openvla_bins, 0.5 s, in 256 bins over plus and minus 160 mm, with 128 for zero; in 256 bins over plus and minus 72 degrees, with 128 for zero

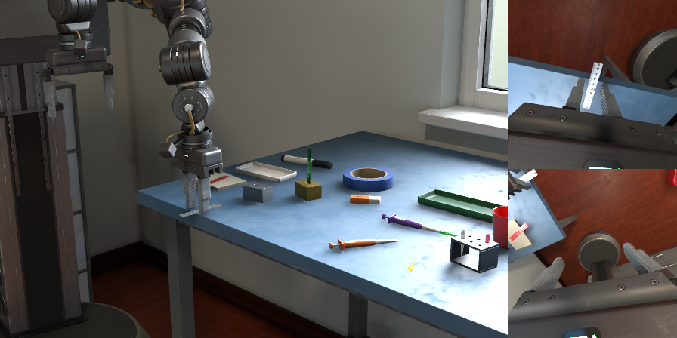R -354 -126 1597, 2 96 29, -85 17 -50, 110. L -113 71 1574, 2 96 29, -67 -20 71, 30. Camera 533, -2 -96 -29

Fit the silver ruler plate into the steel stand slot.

128 128 128 128 128 128 255 113 138 117 128 129 128 71
